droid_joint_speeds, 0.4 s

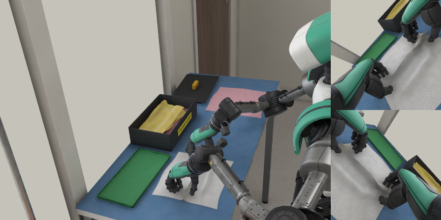R joints 60 16 -60 110 23 -93 51, 490 59 17, -1 0 -100, 96 29 -1, 34, tips 15 22 124, 21 71 126, 4 71 125, -13 71 122, -28 74 109. L joints 43 74 -38 128 54 -61 36, 485 234 17, 1 0 -100, -96 28 -1, 33, tips 15 -23 124, 21 -71 125, 4 -71 125, -13 -72 122, -28 -74 109. Torso joints 167. Base. Camera 111 1100 849, 38 -78 -49, -92 -40 -8

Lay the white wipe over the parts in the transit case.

[-0.01, 0.00, -0.01, -0.01, -0.01, 0.02, 0.00, 0.64, 0.000, 0.000, 0.000, 0.000, 0.000, 0.000, 0.000, 0.000, 0.000, 0.000, 0.000, 0.000, 0.000, 0.000, 0.000, -0.01, -0.01, -0.01, -0.01, -0.02, 0.02, 0.00, 0.65, 0.000, 0.000, 0.000, 0.000, 0.000, 0.000, 0.000, 0.000, 0.000, 0.000, 0.000, 0.000, 0.000, 0.000, 0.000, 0.000, 0.000, 0.000, 0.000]
